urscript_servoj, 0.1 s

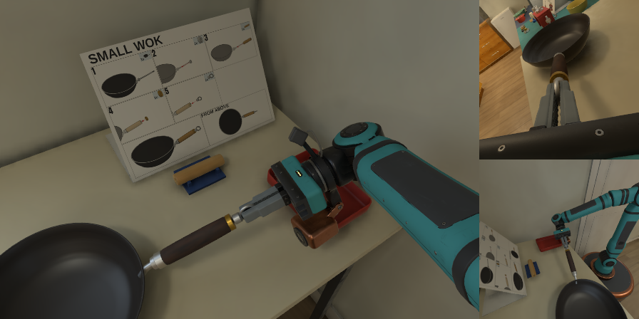R joints 19 -4 121 64 96 74, 552 45 147, 2 94 -34, 96 -11 -25, 5. Camera 247 205 657, 61 -28 -74, -39 -92 3
servoj([0.3266, -0.0678, 2.1152, 1.1218, 1.6694, 1.2891])
rq_move(242)

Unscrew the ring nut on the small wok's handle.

servoj([0.3280, -0.0706, 2.1164, 1.1202, 1.6656, 0.7148])
rq_move(255)
